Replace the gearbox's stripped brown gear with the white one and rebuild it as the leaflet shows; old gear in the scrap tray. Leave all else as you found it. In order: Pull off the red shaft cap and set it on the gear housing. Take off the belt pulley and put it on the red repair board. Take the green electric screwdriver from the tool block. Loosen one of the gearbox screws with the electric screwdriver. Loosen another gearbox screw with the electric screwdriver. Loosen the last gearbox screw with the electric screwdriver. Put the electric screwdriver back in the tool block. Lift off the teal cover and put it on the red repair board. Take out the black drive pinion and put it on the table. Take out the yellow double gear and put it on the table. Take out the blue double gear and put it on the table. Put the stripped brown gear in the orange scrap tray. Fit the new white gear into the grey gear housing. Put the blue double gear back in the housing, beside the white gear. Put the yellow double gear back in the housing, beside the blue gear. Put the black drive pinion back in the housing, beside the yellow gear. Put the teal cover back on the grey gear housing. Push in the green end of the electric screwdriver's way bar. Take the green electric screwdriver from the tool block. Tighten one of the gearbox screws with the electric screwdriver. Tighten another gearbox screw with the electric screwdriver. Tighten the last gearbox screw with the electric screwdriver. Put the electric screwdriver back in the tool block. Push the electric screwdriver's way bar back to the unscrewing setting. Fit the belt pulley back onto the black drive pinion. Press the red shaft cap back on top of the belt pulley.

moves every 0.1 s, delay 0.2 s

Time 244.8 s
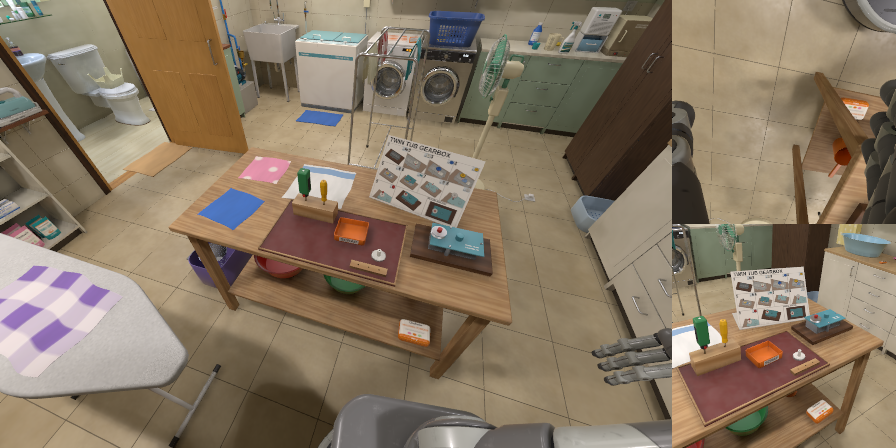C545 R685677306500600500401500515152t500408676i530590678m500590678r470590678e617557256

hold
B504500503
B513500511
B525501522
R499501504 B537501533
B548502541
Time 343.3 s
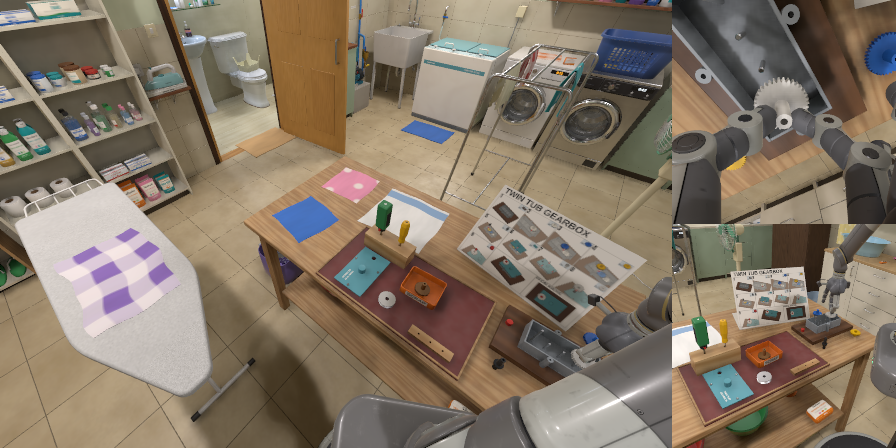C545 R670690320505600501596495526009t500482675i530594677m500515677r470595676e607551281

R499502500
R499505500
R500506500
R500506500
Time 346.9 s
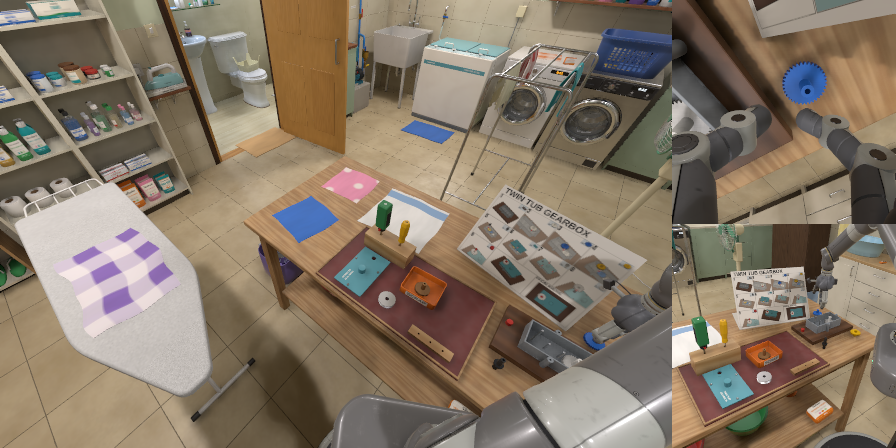C545 R695698336505600501597495526021t500477675i530624657m500521678r470621661e621572290

R506506504r500501499
hold
hold
R500508500
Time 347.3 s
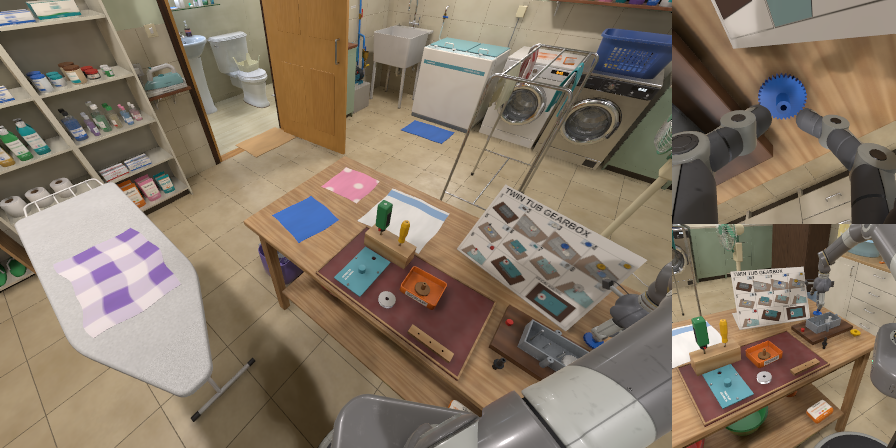C545 R700702340505600501596495526021t500477675i530624657m500521678r470625657e625582293

R501516500501500499500
R501516500
R501509500t500503500m500497500
R500505500t500504500m500496500
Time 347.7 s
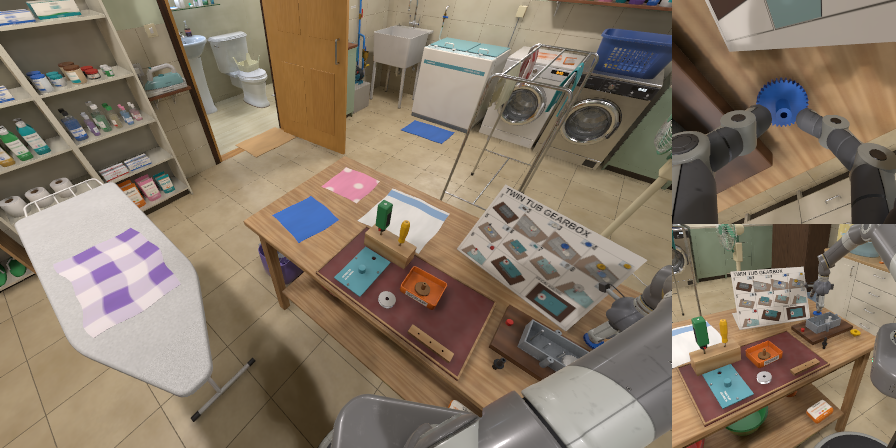C545 R700707339506600502596494526021t500477675i530624657m500521678r470625657e626583294

Rm500496500
R500501500t500504500m500496500
Rt500504500m500496500
hold
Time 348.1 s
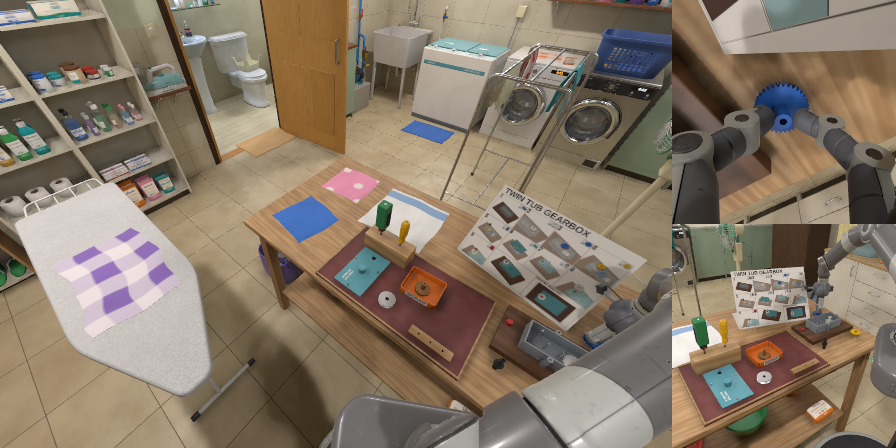C545 R700709340506600502596493526014t500480675i530624657m500518678r470625657e627585294

Rt500501500m500497499r500499501
R500498500t500503499i500495504m500493497r500496503
R499491500t500506497i500493506m500489495r500493506
R499483500i500492506r500493506
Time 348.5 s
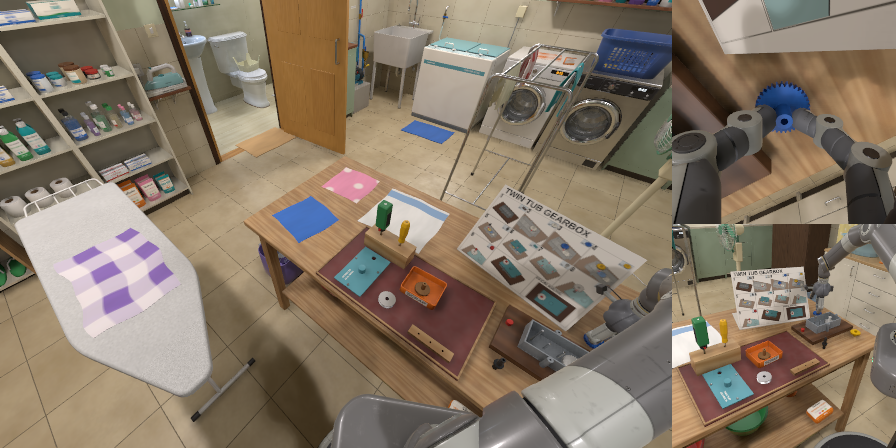C545 R700709340507600502596493526011t500482676i530624657m500516678r470624657e627585294

R496475499t500507497i500492506m500489496r500492506
R492471497i500492506r500492506
R485470494i500492505r500492506
R476472492i500492505r500492505
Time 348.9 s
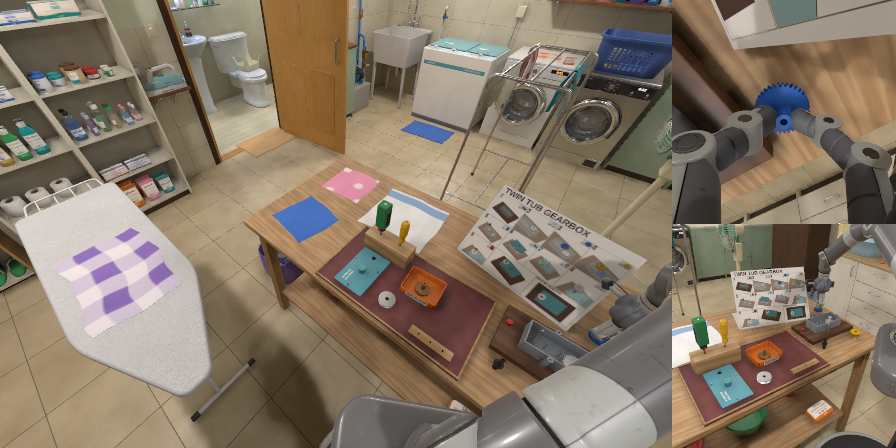C545 R699701339507600502596493526009t500482675i530615664m500515677r470615665e625580293

R467476489i500492505r500492505
R460481487i500492505
R456489485i500492505r500493504e477467488
R455497485i500491504r500494503e479472489
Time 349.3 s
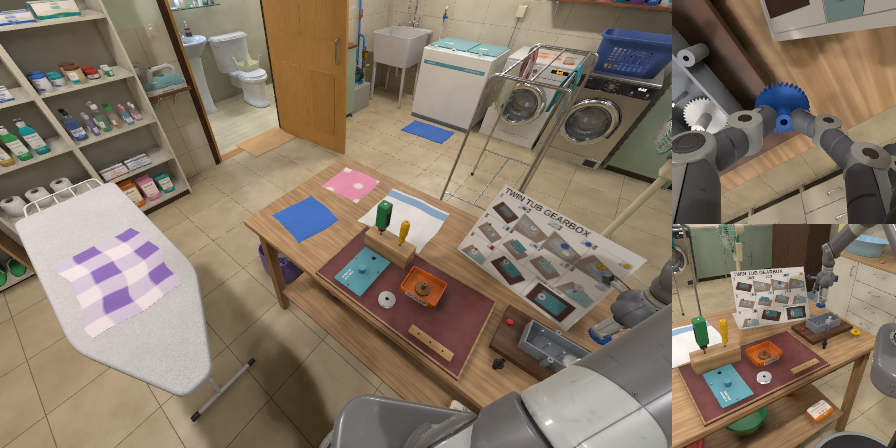C545 R687689335507600502596492526009t500482675i530606671m500515677r470606671e617565289

R459503486e482478492
R464506488i500495502r500496502e485484495
R472507491r500496502e489490497
R481505494500501500500e493494499
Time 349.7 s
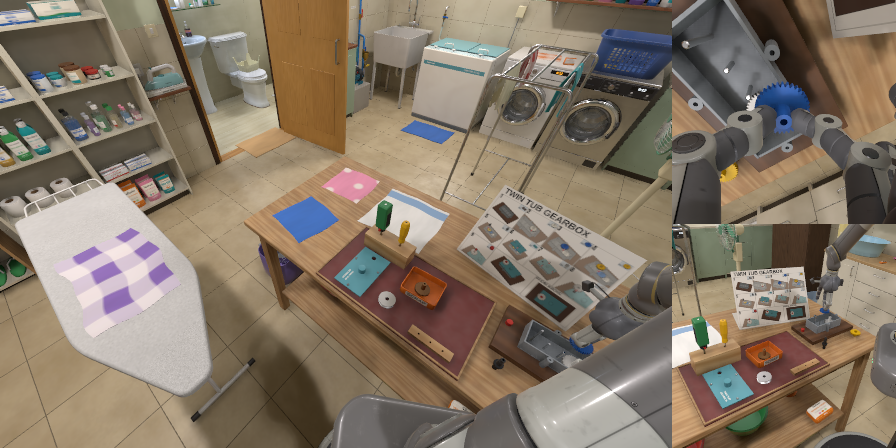C545 R669689329507600502596492526009t500482675i530596675m500515677r470600674e607552285

R491502497
R497501499
R500500500
hold
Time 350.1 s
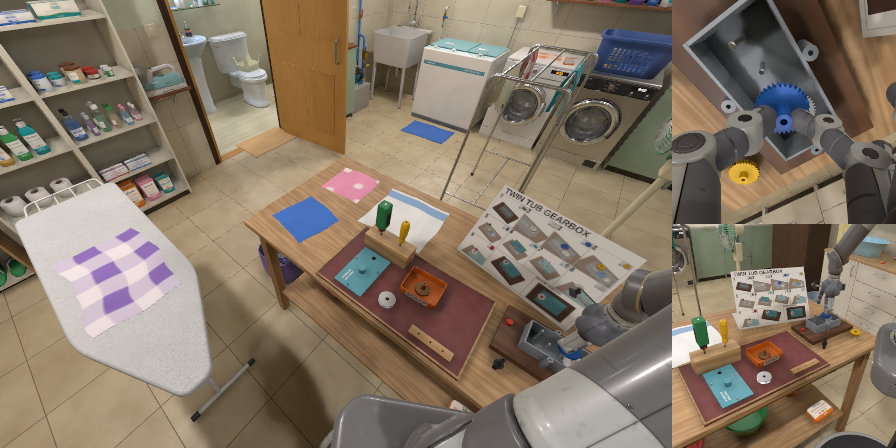C545 R662690326508600502597492525009t500482675i530595676m500515677r470596676e603549284

hold
R500502500
R501504500
R501505500
R500505500
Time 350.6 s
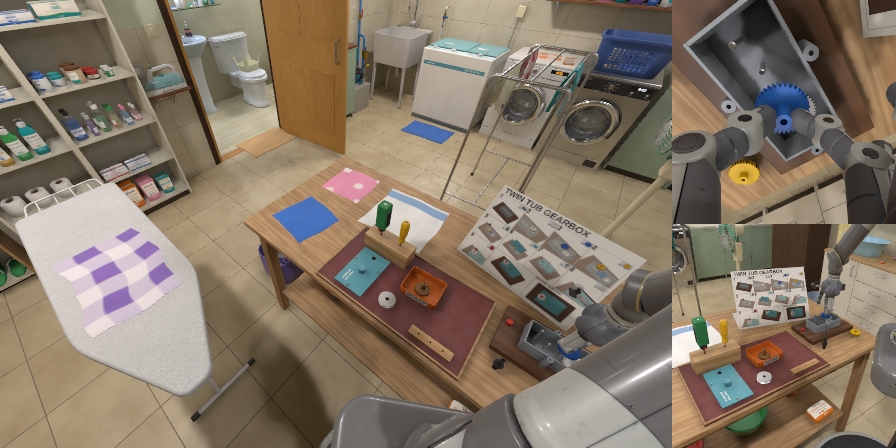C545 R662691326507600502597492525009t500482675i530595676m500515677r470596676e604549284

R499506500
R499505500
hold
R500500500
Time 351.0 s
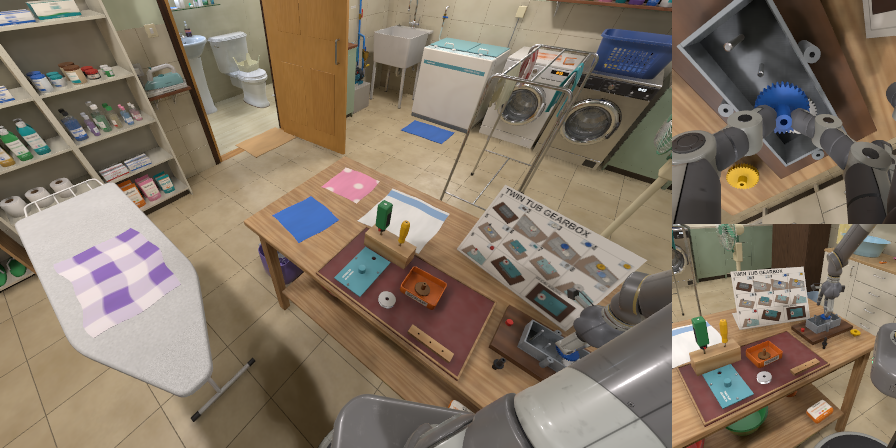C545 R662693326507600502597492525009t500482675i530595676m500515677r470596676e605550285

hold
hold
R500507500
R500514500
R500516501
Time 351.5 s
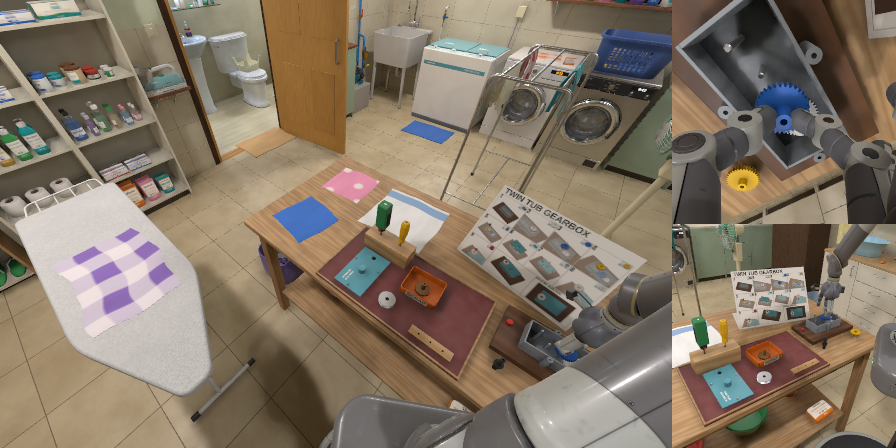C545 R662694326507600502597492525009t500482675i530595676m500515677r470596676e605551285

R500514500
R500509499
R500505499t500505498m500492497r500499500
R500503500t500502499m500497499
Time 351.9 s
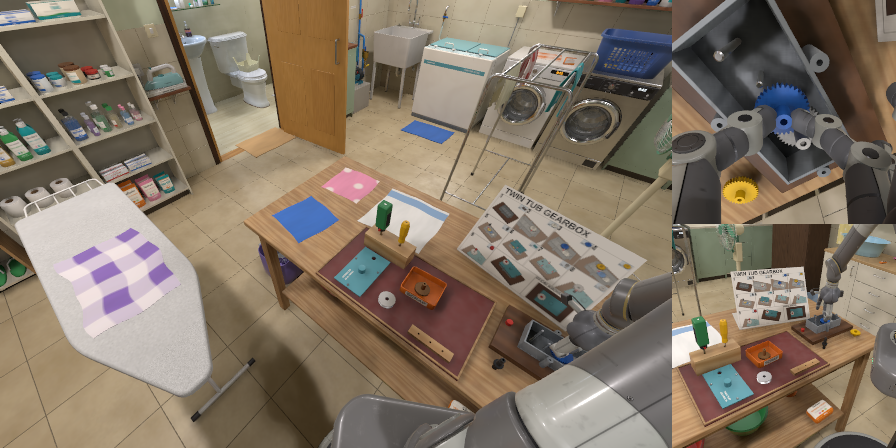C545 R662700326507600502597492525009t500482675i530595676m500515677r470596676e608554287

Rt500499500m500501500r500501500
Rt500498500m500502500r500501500
Rt500496500m500503500
Rm500503500
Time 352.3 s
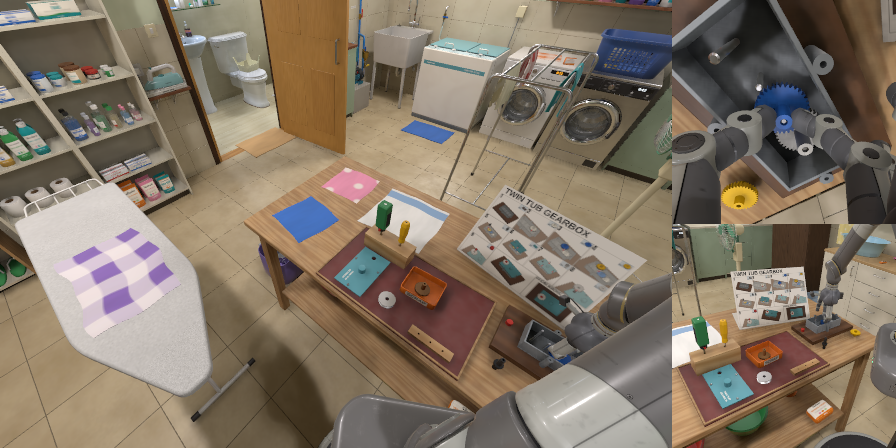C545 R662702326507600502597492525011t500482675i530595676m500516678r470596676e609555288

hold
R500498500i500514493m500503500r500513493
R500491500t500499500i500517491r500517490
R500481500i500517490r500516490
R499473498t500499501i500516489r500513491
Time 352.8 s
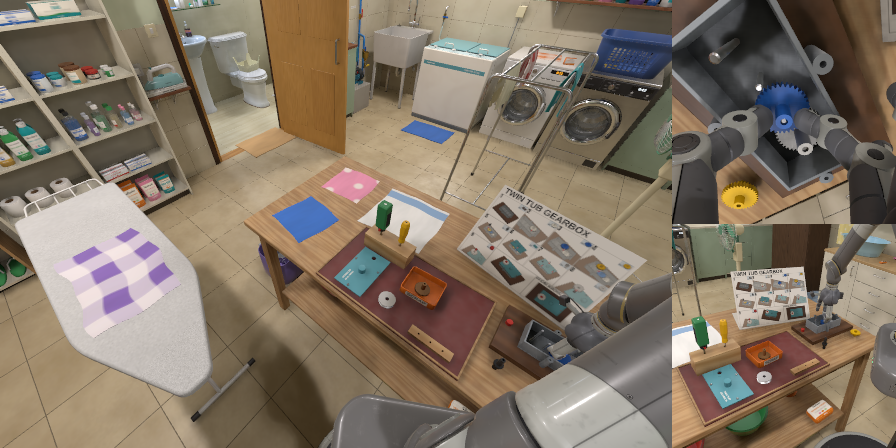C545 R662701326507600502597492525018t500478675i530597675m500519678r470598675e608555287

R499470494500501501500t500502501i500515488m500498501r500514489
R499478483499504502500t500504499i500510493m500493498r500509493
R498491470499508502500t500502500i500506495m500498500r500506494
R497505460499511503500t500507498i500501500m500491497r500501499
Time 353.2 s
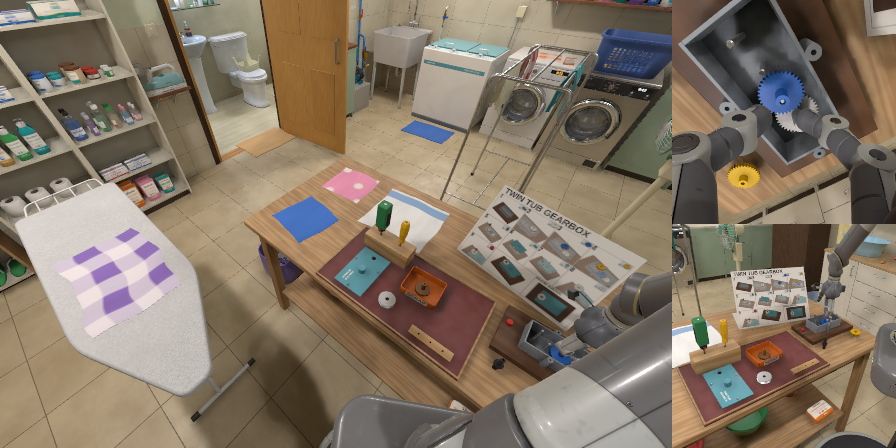C545 R662691325507600502597492524020t500477676i530618662m500521678r470619662e604549284

R497515454500512503500t500500501i500501499m500502501r500502498
R497520452500512503500m500502501e511504481
R496520453500512503500r500505496e512505481
R496518456500512503500e511505483
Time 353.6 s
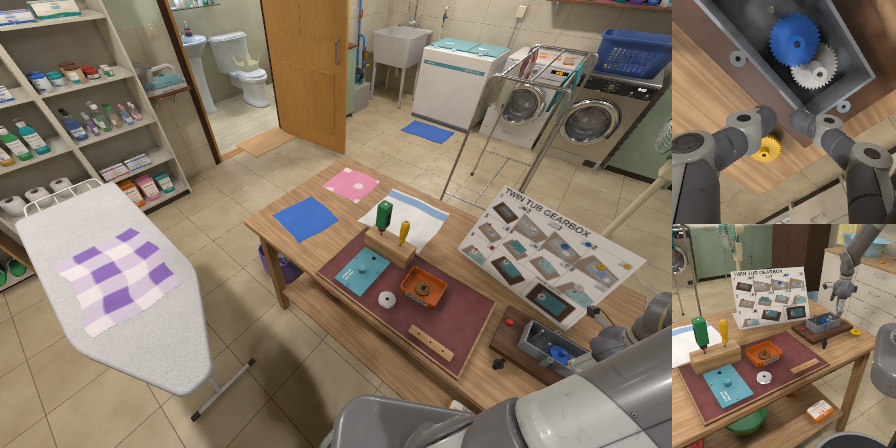C545 R661692309504600501599496510009t500482675i530624658m500514676r470621660e603546278

R497517460499510502500t500499500r500502498e510506485
R498513470499508502500
R498508480500505501500
R499504490500503500500
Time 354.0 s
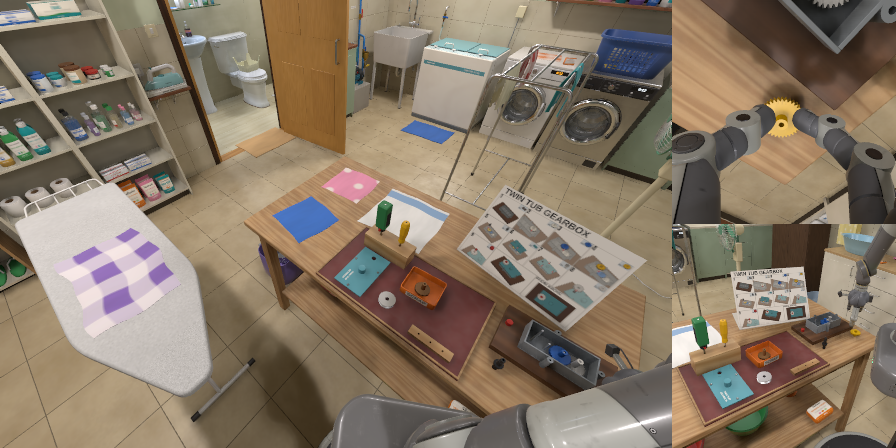C545 R660699291500600500600500494014t500480676i530624657m500518678r470625657e608549270

hold
R500500500
hold
R500501500
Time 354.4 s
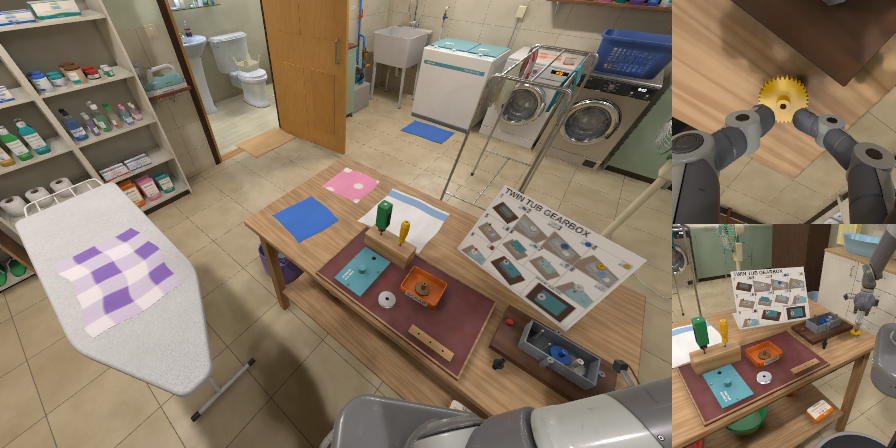C545 R659702284499600500599501487015t500480676i530624657m500518678r470624657e610550267

R500507500
R500513501
R500513500
R499509500t500505500m500496500
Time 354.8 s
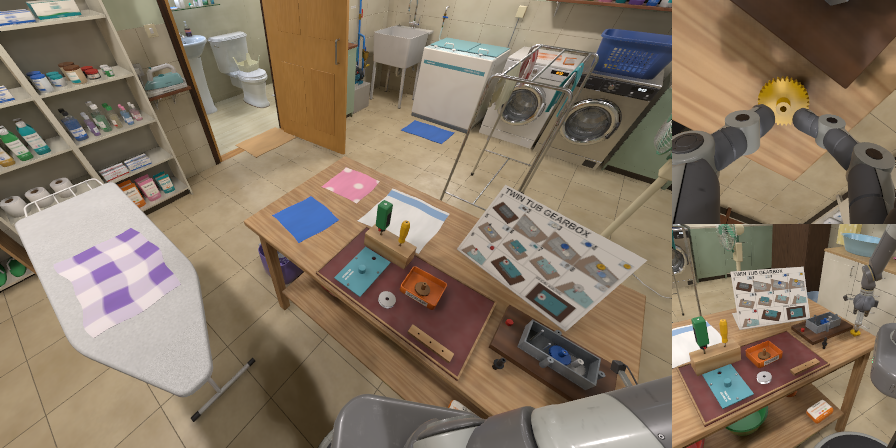C545 R659704284499600500599501487015t500480676i530624657m500518678r470624657e610550268

R499505500
R500502500t500505500m500495500
Rt500502499m500498499
Rt500504498i500496504m500493497r500496503
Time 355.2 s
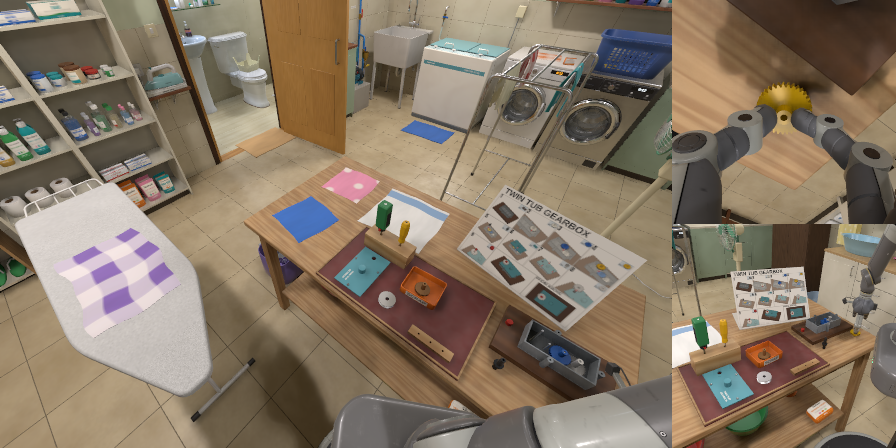C545 R659708284499600500599501487011t500482676i530624657m500516678r470624657e613553269

Rt500507497i500493506m500489495r500493506
R500502500i500493506r500493506
R500500500t500508497i500492506m500489496r500492506
R500493501i500492506r500492506
R500483504500499500500i500492506r500492506
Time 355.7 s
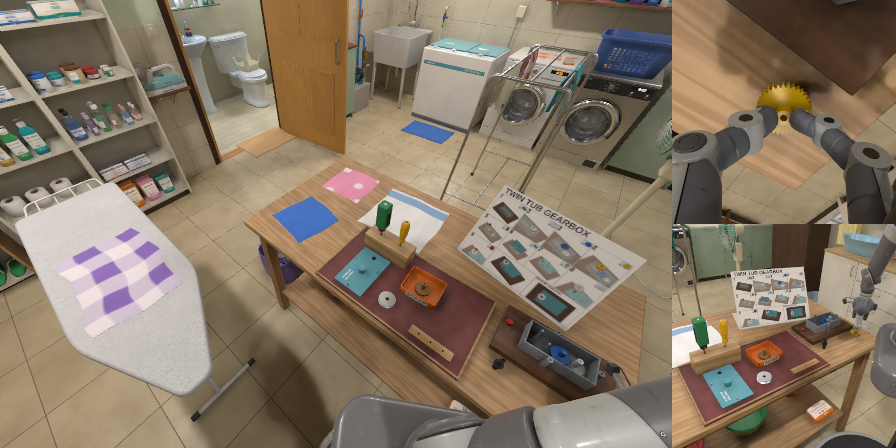C545 R659708284499600500599501487009t500483676i530619662m500515677r470619662e613553268

R499474513500497500500i500492505r500492505
R498470523500494500500i500492505r500492505
R498468532500492501500i500492505r500492505
R498468537500492501500i500492505r500492505
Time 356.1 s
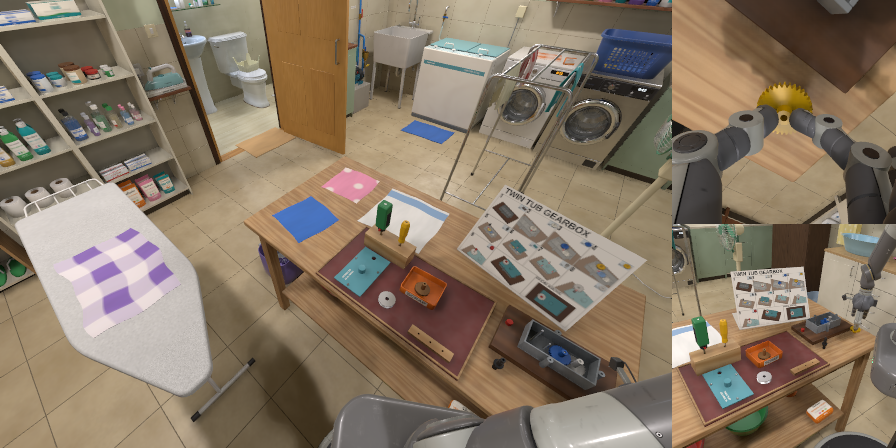C545 R659701287499600500599501489009t500483676i530610668m500515677r470610669e609549269

R497472540500491500500
R496478544500490500500
R497488547500489501500
R497498548500489501500
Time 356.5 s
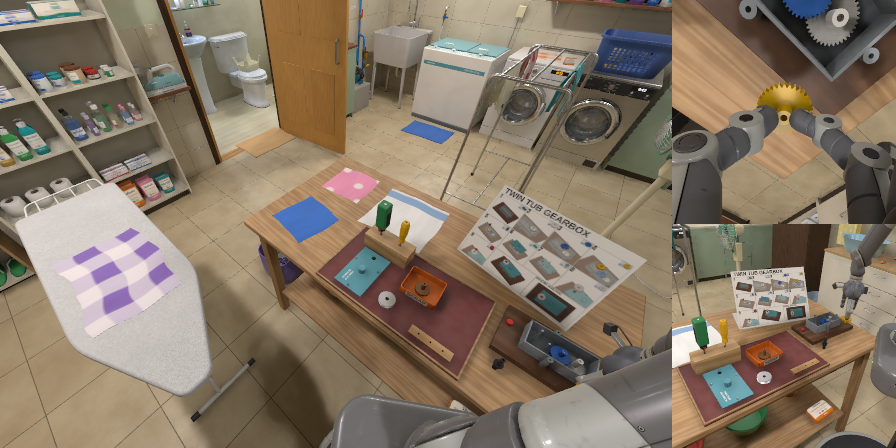C545 R658688302499600500600501502009t500483676i530601674m500515677r470600674e601544273

R497506545500489500500e508512518
R497509540500491500500e510513516
R497509529500493500500
R498507520501495500500
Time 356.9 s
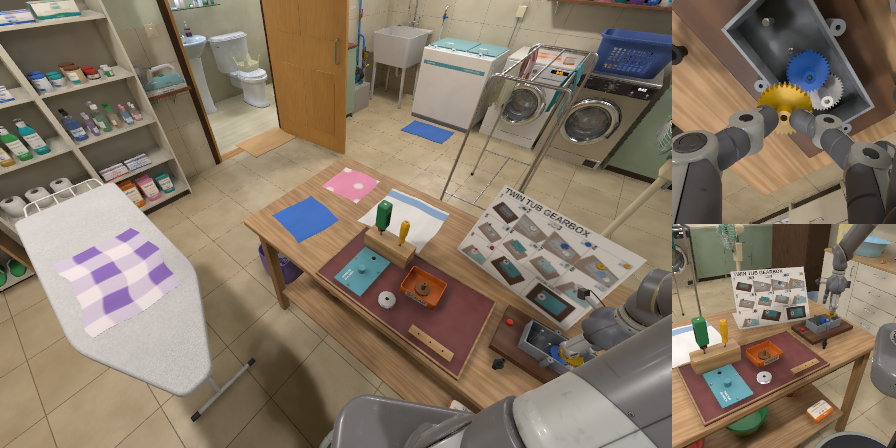C545 R656685323499600499598502518009t500483676i530600675m500515677r470599675e601546281

R499503510
R500501503
hold
hold
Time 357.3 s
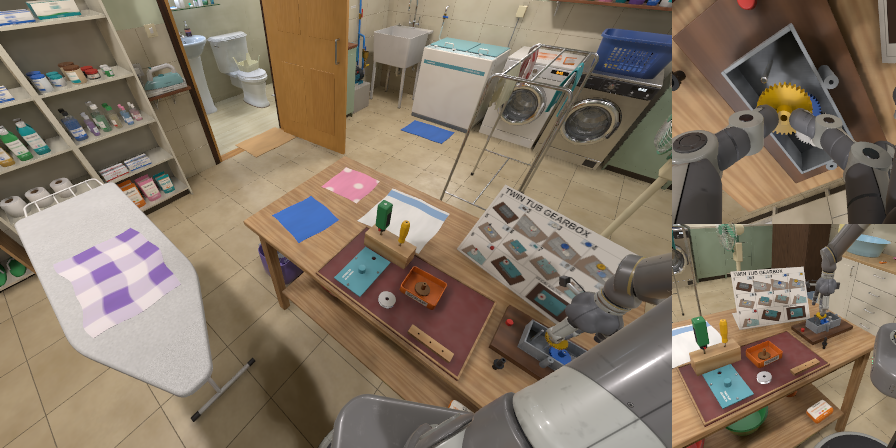C545 R655689332498600499597502526009t500483676i530600675m500515677r470599675e604550286

R501502499500500501500
R501504499500500502500
R501505500500500502500
R500505500
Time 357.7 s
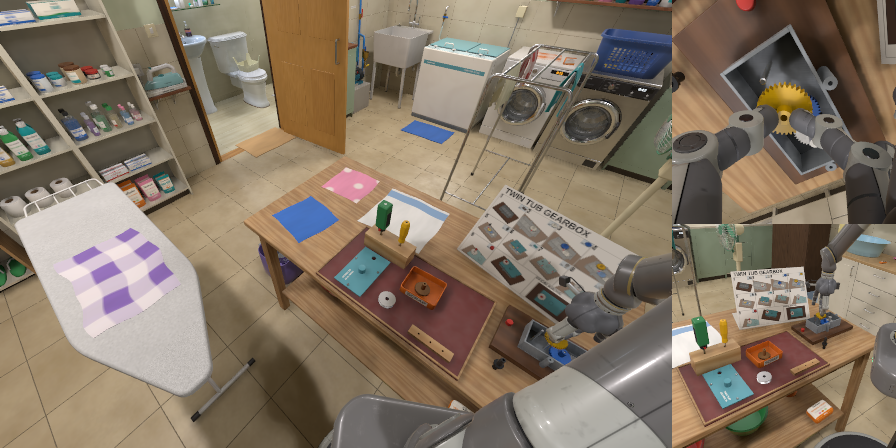C545 R655689332498600500597502526009t500483676i530600675m500515677r470599675e604550286

R499505500
R500505500
hold
R500501500
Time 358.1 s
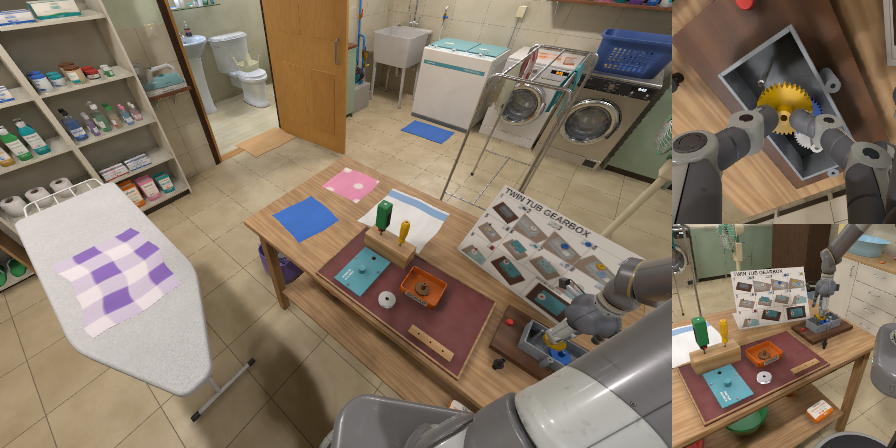C545 R655691332496600500597504526009t500483676i530600675m500515677r470599675e606552286

hold
hold
R500507500
R500513500
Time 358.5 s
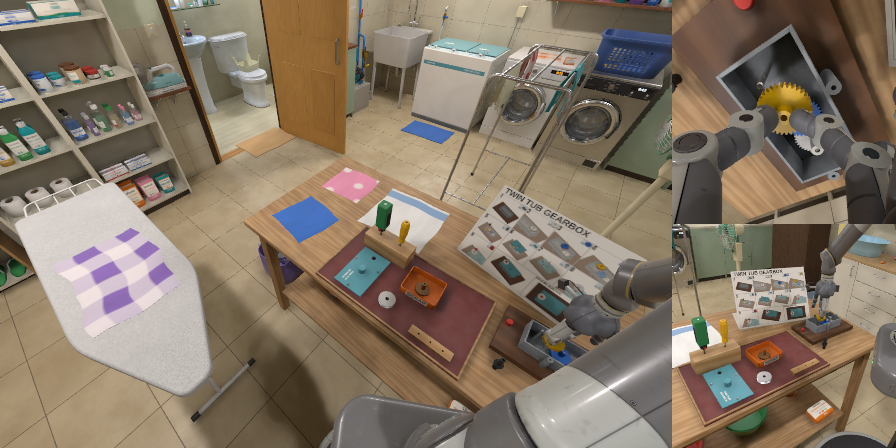C545 R655692332496600500597504526009t500483676i530600675m500515677r470599675e607553287

R500516500
R500514500
R500510500
R500506500t500505498m500492497
